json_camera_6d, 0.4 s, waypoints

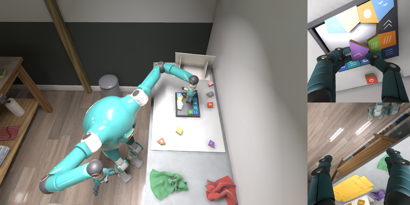R -264 440 1116, 2 60 80, 62 -64 46, 126, tips 0 -75 146, 12 74 147, -12 74 147. L 298 -21 1663, 3 60 80, 43 -73 53, 31, tips 0 24 145, 12 -25 146, -12 -23 146. Base. Camera 1412, -2 -60 -80
{"right": {"position": [-0.264, 0.440, 1.116], "rotation": [-0.784, -0.489, 0.383, 0.621, -0.637, 0.457], "gripper": 0.126, "thumb": [0.000, -0.075, 0.146], "index": [0.012, 0.074, 0.147], "middle": [-0.012, 0.074, 0.147]}, "left": {"position": [0.298, -0.021, 1.663], "rotation": [-0.901, -0.331, 0.281, 0.434, -0.726, 0.534], "gripper": 0.031, "thumb": [0.000, 0.024, 0.145], "index": [0.012, -0.025, 0.146], "middle": [-0.012, -0.023, 0.146]}, "base": [0.000, 0.000, 0.000]}

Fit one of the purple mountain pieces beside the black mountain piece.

{"right": {"position": [-0.264, 0.441, 1.116], "rotation": [-0.784, -0.490, 0.382, 0.621, -0.636, 0.458], "gripper": 0.126, "thumb": [0.000, -0.075, 0.146], "index": [0.012, 0.074, 0.147], "middle": [-0.012, 0.074, 0.147]}, "left": {"position": [0.271, -0.046, 1.702], "rotation": [-0.996, -0.059, 0.074, 0.092, -0.797, 0.597], "gripper": 0.017, "thumb": [0.000, 0.007, 0.139], "index": [0.012, -0.009, 0.141], "middle": [-0.012, -0.010, 0.142]}, "base": [0.000, 0.000, 0.000]}
